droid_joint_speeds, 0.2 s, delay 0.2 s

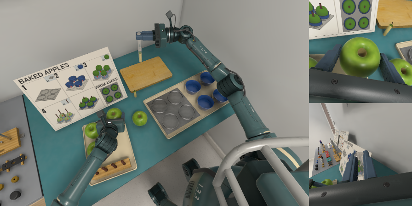R joints 95 20 -65 34 -35 51 -66, 734 -94 344, 49 87 0, 87 -49 -2, 12. L joints 93 57 -94 115 -127 44 49, 565 158 104, 73 -36 -57, -44 -90 1, 77. Torso joints 251. Base. Camera 195 177 774, 42 -29 -86, -54 -84 2

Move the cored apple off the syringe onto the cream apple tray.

[0.00, 0.00, 0.00, 0.01, 0.00, 0.00, 0.00, 1.00, -0.19, -0.02, -0.07, -0.04, -0.32, -0.13, 0.17, 0.39, -0.001, 0.000, 0.000, 0.00]
